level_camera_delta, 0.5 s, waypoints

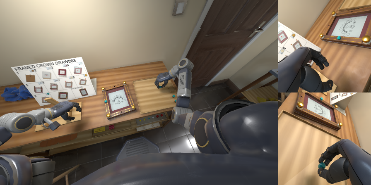R 167 590 434, 0 100 0, -100 0 9, 11, tips 15 33 125, 24 59 126, 6 59 125, -10 41 60, -22 41 54. L -380 537 191, 0 100 0, -30 0 -96, 34, tips 15 -22 124, 24 -71 126, 6 -71 125, -10 -40 66, -21 -39 60. Base. Head -13 57. Camera 1469, 0 84 54, 100 0 0

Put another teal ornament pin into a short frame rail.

R300495519500500500489t501508498i500497499m500497499r500500500l500500500 L500500500500500500499t500500500i500500500m500501500r500500500l500500500 B500500500 E500500
